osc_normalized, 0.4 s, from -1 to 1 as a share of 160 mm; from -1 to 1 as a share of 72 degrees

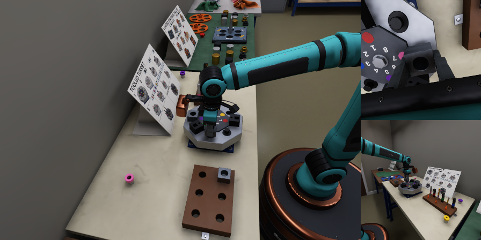R 599 95 927, 0 0 -100, 3 100 0, 44. Camera 557 710 1573, 19 -70 -69, -98 -19 -7

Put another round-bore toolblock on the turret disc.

[0.000, 0.001, -0.062, 0.000, 0.000, 0.000, 0.42]
